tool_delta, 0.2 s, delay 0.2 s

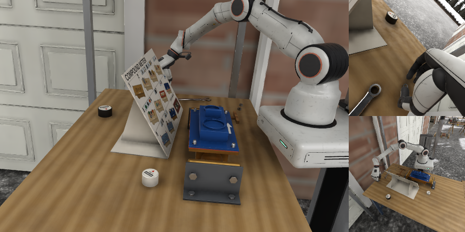R -57 502 1419, 1 100 0, -96 1 -30, 12, tips 25 43 155, 25 90 156, 9 62 106, -14 57 94, -30 56 85. Base. Camera 516, 2 40 92, 100 -6 0

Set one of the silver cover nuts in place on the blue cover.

R500497506500500501499t500500500i500500500m500500500r500500499l501500500
